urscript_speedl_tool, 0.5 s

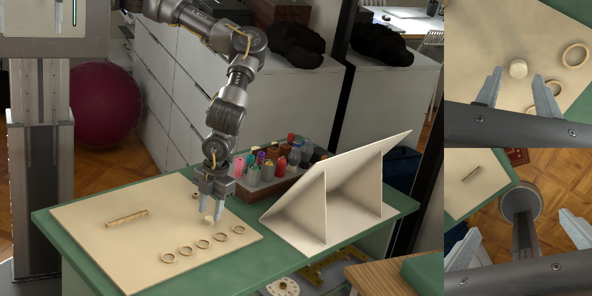R -385 416 1298, 0 100 0, -94 0 -34, 110. L 76 879 1325, 0 100 1, 77 0 -64, 42. Base. Camera 925, 6 46 89, 99 -12 0

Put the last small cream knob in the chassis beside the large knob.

speedl(in_tool([0.000, 0.000, 0.000, 0.00, 0.00, 0.00]), a=5) # right
rq_move(0) # right
speedl(in_tool([0.001, 0.000, 0.041, 0.00, 0.00, 0.00]), a=5) # left
rq_move(159) # left
set_base([0.000, 0.000, 0.000])
